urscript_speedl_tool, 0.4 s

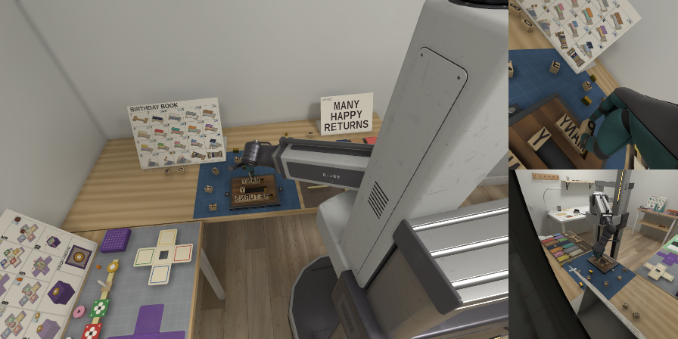R -77 773 727, 8 100 2, -24 0 97, 7, tips 16 26 122, 17 64 123, 7 33 70, -8 29 64, -17 31 57. Base. Camera 848, -6 72 69, 100 8 0

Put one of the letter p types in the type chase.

speedl(in_tool([0.075, -0.104, 0.036, 0.04, -0.02, 0.37]), a=5)
rq_move(255)
set_thumb([0.000, 0.000, 0.000])
set_index([0.000, 0.000, 0.000])
set_middle([0.000, 0.000, 0.000])
set_ring([0.000, 0.000, 0.000])
set_little([0.000, 0.000, 0.000])
set_base([0.000, 0.000, 0.000])
